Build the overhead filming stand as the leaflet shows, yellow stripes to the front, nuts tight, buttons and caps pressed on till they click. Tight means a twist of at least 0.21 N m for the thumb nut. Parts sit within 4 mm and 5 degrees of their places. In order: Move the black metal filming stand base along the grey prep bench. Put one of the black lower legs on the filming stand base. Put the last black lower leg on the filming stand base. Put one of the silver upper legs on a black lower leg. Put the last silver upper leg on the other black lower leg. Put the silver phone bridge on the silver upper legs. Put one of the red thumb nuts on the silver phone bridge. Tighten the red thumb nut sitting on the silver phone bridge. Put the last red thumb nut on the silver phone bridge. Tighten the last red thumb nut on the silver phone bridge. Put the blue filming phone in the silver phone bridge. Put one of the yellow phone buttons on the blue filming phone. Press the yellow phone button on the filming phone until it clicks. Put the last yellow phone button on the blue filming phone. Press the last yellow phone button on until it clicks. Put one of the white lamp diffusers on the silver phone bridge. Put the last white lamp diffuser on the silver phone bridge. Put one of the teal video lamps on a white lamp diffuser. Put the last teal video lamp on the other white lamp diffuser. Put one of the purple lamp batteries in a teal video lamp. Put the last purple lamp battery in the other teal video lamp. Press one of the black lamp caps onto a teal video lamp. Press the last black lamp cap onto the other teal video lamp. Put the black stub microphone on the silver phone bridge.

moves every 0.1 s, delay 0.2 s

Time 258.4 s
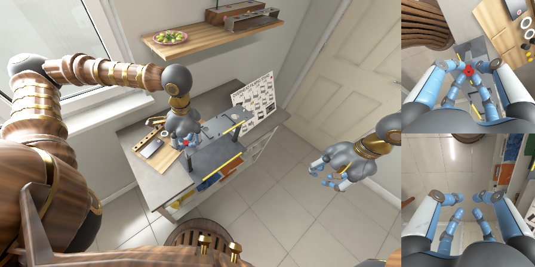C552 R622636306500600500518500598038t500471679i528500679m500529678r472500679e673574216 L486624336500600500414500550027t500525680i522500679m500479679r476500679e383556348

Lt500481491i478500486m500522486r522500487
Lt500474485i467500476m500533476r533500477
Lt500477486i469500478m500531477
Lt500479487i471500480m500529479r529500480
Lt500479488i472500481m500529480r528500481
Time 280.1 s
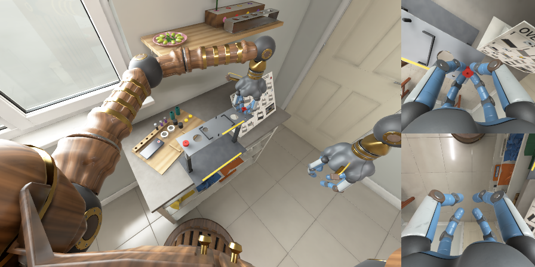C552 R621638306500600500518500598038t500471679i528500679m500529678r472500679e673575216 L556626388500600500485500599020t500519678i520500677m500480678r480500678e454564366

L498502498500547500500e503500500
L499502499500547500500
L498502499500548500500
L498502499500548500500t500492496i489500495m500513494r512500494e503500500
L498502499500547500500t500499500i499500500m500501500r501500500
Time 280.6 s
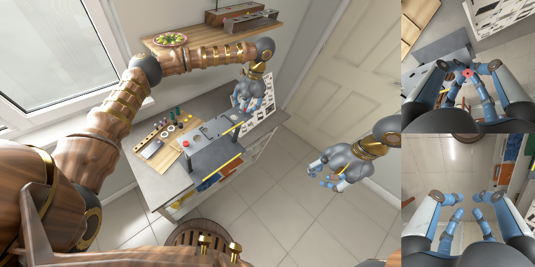C552 R621638306500600500518500598038t500471679i528500679m500529678r472500679e673575216 L556626388500600500560500580020t500519678i520500677m500480678r480500678e454563366

L498502499500541500500t500501500i501500500m500499500r499500500
L498502499500524500500t500501500i501500500m500499500r499500500
Lt500502499i502500499m500498499r498500499
Lt500502499i502500499m500498499r498500499
Lt500509500i509500500m500491500r491500500
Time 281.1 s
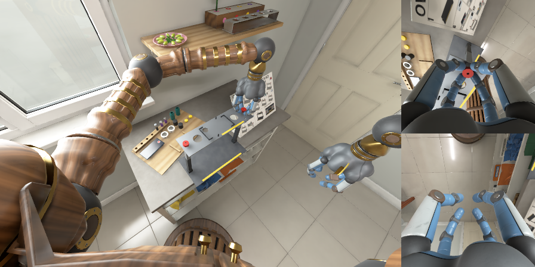C552 R621639306500600500518500598038t500471679i528500679m500529678r472500679e673575216 L556627388500600500596500526024t500521678i522500678m499478678r478500678e454564366

Lt500512501i510500501m500490501r487500501
Lt500509501m500492501r486499501
Lm501495501r489499501
L499497499500496500500m501496501
L499493499500489500500r496500501e503495500
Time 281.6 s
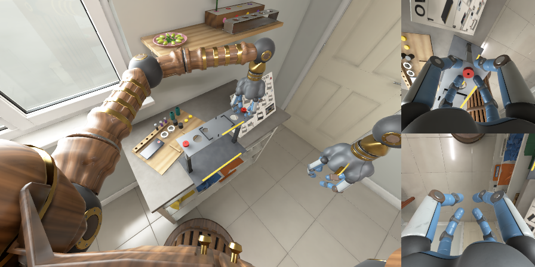C552 R621638306500600500518500598038t500471679i528500679m500529678r472500679e673575215 L556627388500600500596500526045t500533679i532500678m500468678r465500678e454564366

L499493499500475499500m500499501r502500501e502496500
L498496499500462499500m500501500r505500500e502499500
L498499499500456500500e503502500
L498499499500454500500
L499500499500453500500e504501500
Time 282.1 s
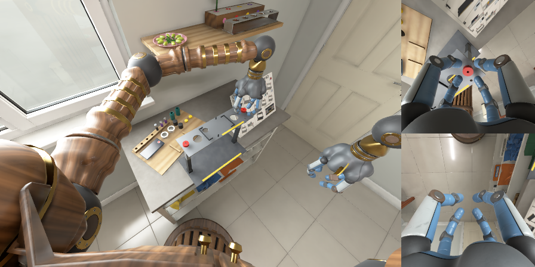C552 R621639306500600500518500598038t500471679i528500679m500529678r472500679e673576215 L556625388500600500576500565048t500533679i533500678m500466679r465500679e454563366

L499500499500454500500
L499499499500454500500e504500500
L498499498500454500500
L498498499500454500500e503501500
L499499499500453500500
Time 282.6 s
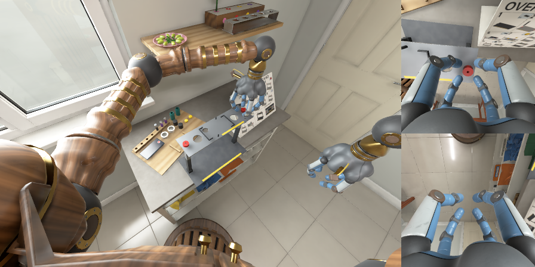C552 R621639306500600500518500598038t500471679i528500679m500529678r472500679e673576215 L556625388500600500488500599047t500533679i533500678m500467679r466500678e454563366

L499499499500453500500e504500500
L499500499500454500500
L498499499500454500500
L498499499500454500500e504500500
L499499499500454500500
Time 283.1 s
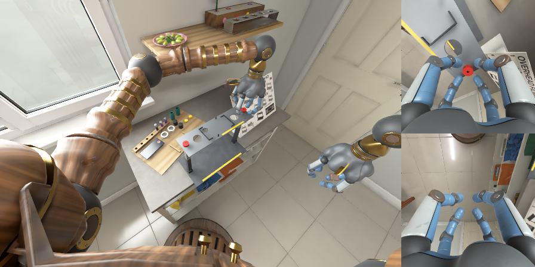C552 R621639306500600500518500598038t500471679i528500679m500529678r472500679e673575215 L556625388500600500421500561047t500533679i533500678m500467679r466500678e454563366

L499499499500454500500
L498500499500454500500m500501500e503501500
L498499499500454499500t500494497i491500496m500510496r509500496
L499499499500454499500t500497500i497500500m500503500r503500500
L499499499500453500500t500494498i492500497m500509496r508500497e505500500
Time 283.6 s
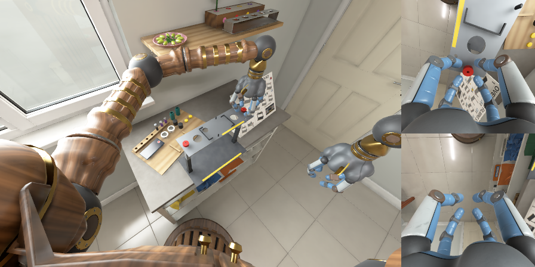C552 R621638306500600500518500598038t500471679i528500679m500529678r472500679e673575215 L556625388500600500403500477046t500533679i532500678m500467679r467500678e454564366

L498499499500453500500t500488495i482500492m500518491r518500492
L498499499500454500500t500501501i501500501m500499501r499500501
L498499499500454500500t500497499i495500498m500505498r505500498e504501500
L499500499500454500500t500501501i501500501m499499502r500501501
L499499499500454500500t500504502i507500503m500492503r494501503
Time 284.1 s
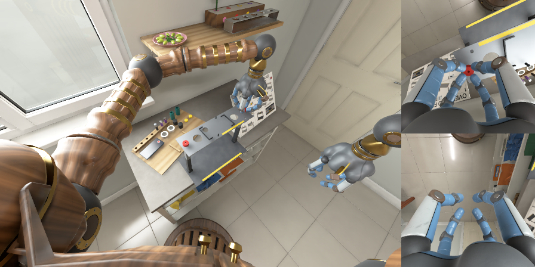C552 R621638306500600500518500598038t500471679i528500679m500529678r472500679e673575215 L556624388500600500456500410027t500525676i522500675m501479675r477499675e454564366

L498499498500454499500i510500505m500490505r491501505e502501500
L498500499500453499500m500491504r491501504
L498499499500453500500i503500501m500497501r497500501
L498500499500454500500e505501500
L499499499501454500500
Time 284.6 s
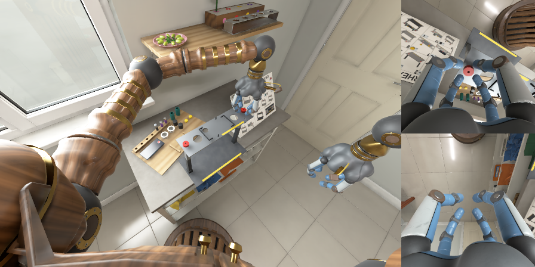C552 R621639306500600500518500598038t500471679i528500679m500529678r472500679e673576215 L556625388500600500550500413040t500530678i530500679m500470679r469500679e454566366

L499499499501454500500
L499499498500454500500e502503499
L498499499500461500500t500496500i495500500m500505500r505500500
L498500499500473500500i490500500m500509500
L499501499500485499500t500496500i495500500m500504500r505500500
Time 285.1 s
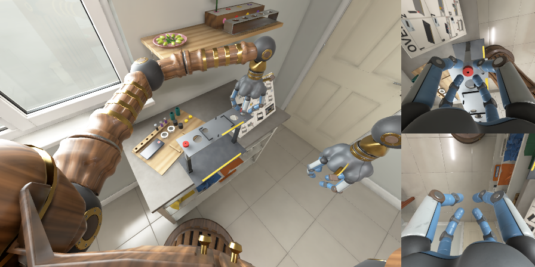C552 R621640306500600500518500598038t500471679i528500679m500529678r472500679e673576215 L556626388499600500598501480039t500529679i529500679m500471679r471500679e454568366

Lt500496500i495500500m500505500r505500500
L498499499500499500500t500496500i497500500m500503500r505500500
Lt500496500
Lt500497498i493500496m500507496r507500496
Lt500492495i485500491m500515491r515500491
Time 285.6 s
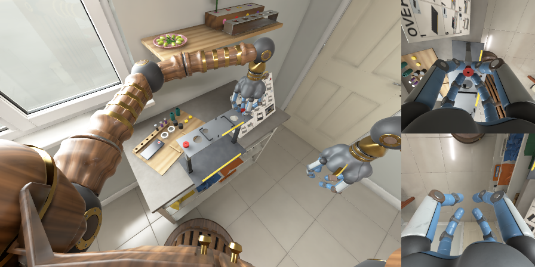C552 R621640306500600500518500598038t500471679i528500679m500529678r472500679e673576215 L556627388500600500600500493025t500523679i522500679m500478679r477500680e454569366

L499500499500504500500t500489493i482500489m499518489r518500489
L499501499500510500500t500488493i481500489m500518489r519499489
L499502499500521500500t500486492i477500486m500522487r524499486
L499501499500535500500t500484491i475501485m501525485r526498484e501499499
L498501499500544500500t500483490i474501483m502526483r528498482
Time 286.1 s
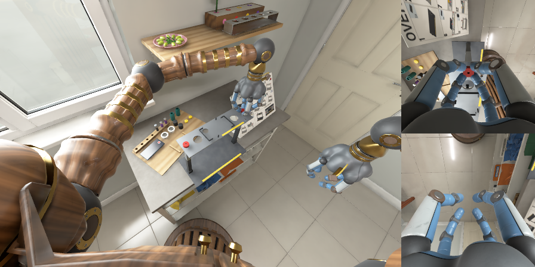C552 R621640306500600500518500598038t500471679i528500679m500529678r472500679e673576215 L556627388500600500597500477021t500520677i519499677m499480677r479501678e455569366

L498501499500547500500e502498500
L499501499500547500500m502526484r527497483
L499501499500546500500e503498500
L498501499500546500500i474502483m503526483r528497482
L498501499500546500500e502498500
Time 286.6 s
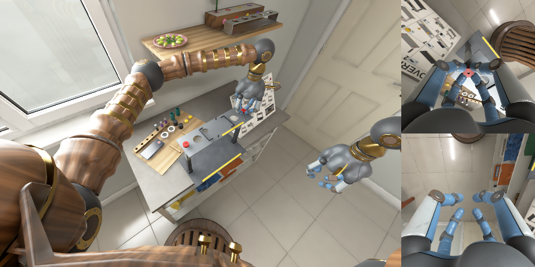C552 R621640306500600500518500598038t500471679i528500679m500529678r472500679e673576215 L556628388500600500545500411020t500520677i519499677m499481677r479502677e454568366

L498501499500546500500
L498501499500547500500e503498500
L498501499500547500500
L498501499500546500500i474503483r528496482
L498501499500546500500e503499500
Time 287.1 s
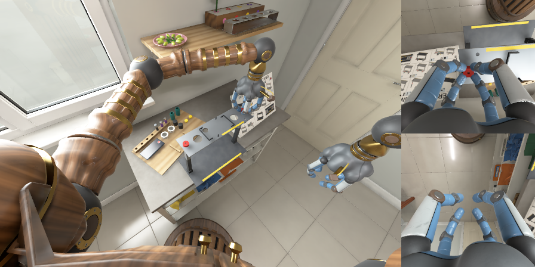C552 R621639306500600500518500598038t500471679i528500679m500529678r472500679e673576216 L556627388500600500468500405020t500520677i519499677m499481677r479502677e454566366

L499501499500546500500
L498501499500546500500
L498501499500546500500e504500500
L498501500500546500500
L499501500500547500500e504497500
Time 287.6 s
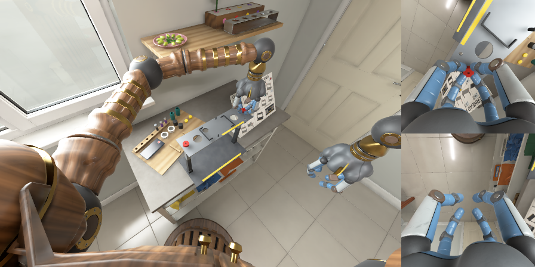C552 R621639306500600500518500598038t500471679i528500679m500529678r472500679e673576216 L556627388500600500404500473020t500520677i519500677m499481677r479501677e454566366

L499501499500547500500
L498501499500546500500t500482489m503526484r528495482
L498501499500546500500e503499500
L498501499500546500500i473503483
L498501499500546500500
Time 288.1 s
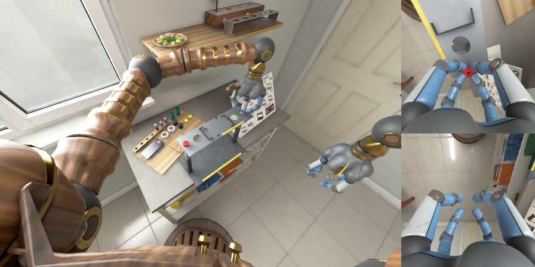C552 R621639306500600500518500598038t500471679i528500679m500529678r472500679e673576216 L556627388500600500413500550020t500520677i519500677m500481677r479501677e454565366

L499501499500546500500m503527483e504499500
L499501499500546500500
L498501499500546500500
L498501499500547500500e503499500
L498501499500547500500
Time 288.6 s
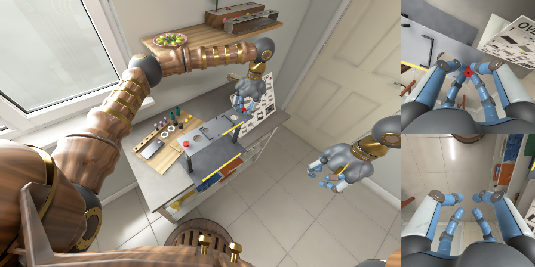C552 R621639306500600500518500598038t500471679i528500679m500529678r472500679e673576216 L556627388500600500483500599020t500520677i519500677m500481677r480500677e454564366

L499501499500546500500
L499501499500546500500e502499500
L498501499500546500500t500484490i475502484m502524485r526497484
L498501500500546499500t500493496i488501494m501512494r512499494
L499501499500546499500t500501500i500500501m500500501r500500501e502501500
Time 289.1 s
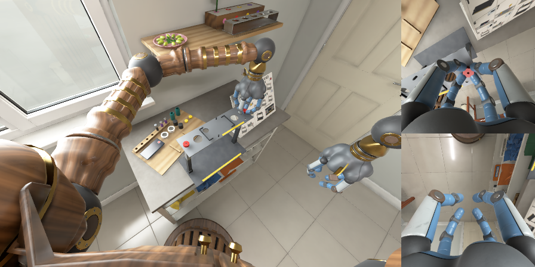C552 R621639306500600500518500598038t500471679i528500679m500529678r472500679e673576216 L556627388499600500572501569020t500520676i519500677m500480677r480500677e454563366

L498501499500536500500t500501500i501500500m500499500r499500500
L498501499500517500500t500501500i501500500m501498500r499499500
Lt500502500i502500499m501498499r498499499
Lt500504499i503500499m500497499r496499499
Lt500509501i511500500m500490500r491500500
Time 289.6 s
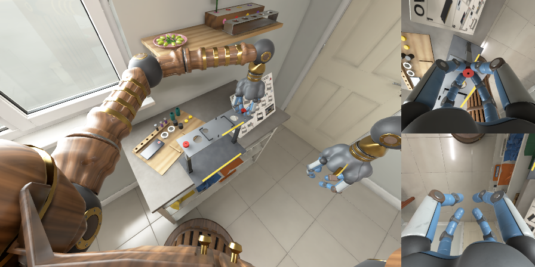C552 R621640306500600500518500598038t500471679i528500679m500529678r472500679e673576215 L556628388500600499597500526025t500522677i522500678m500478677r477500678e454564366

L499499499501500500500i510500501m500491501r492500501
Lt500506502m500493502r494500502
L499497499500497500500i503500501r497500501
L498495499500490500500m500498501
L498495499500478500500
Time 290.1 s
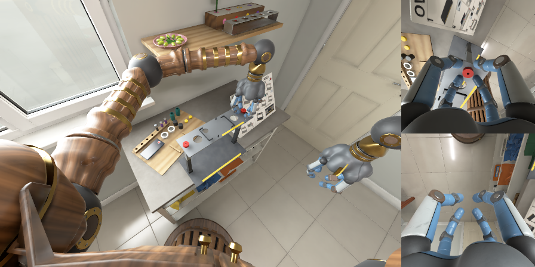C552 R621640306500600500518500598038t500471679i528500679m500529678r472500679e673576215 L556628388500600500596500528044t500532678i532500678m500468678r468500679e454564366

L498497499500465499500e502499501
L499499499500456499500
L498499499500454500500e504500500
L499499499500454500500
L499498499500454500500e504500500
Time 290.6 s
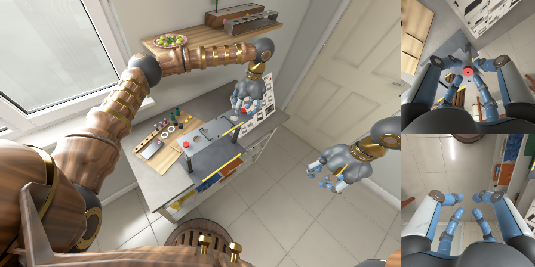C552 R621640306500600500518500598038t500471679i528500679m500529678r472500679e673576215 L556627388500600500566500575045t500532679i532500678m500467679r468500679e453563366

L499499499500453500500
L498499499500453500500e503500500
L498500499500454500500
L498499499500454500500
L499499498500454500500e505501500
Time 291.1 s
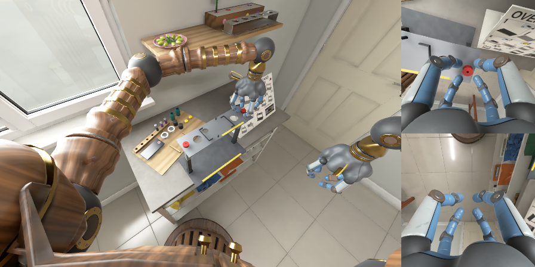C552 R621640306500600500518500598038t500471679i528500679m500529678r472500679e673576215 L556627388500600500474500597045t500532679i532500678m500467679r468500679e454564366

L499499499500454500500
L499499499500454500500e503500500
L498500499500453500500
L498499499500453500500
L498499499500454500500e504501500
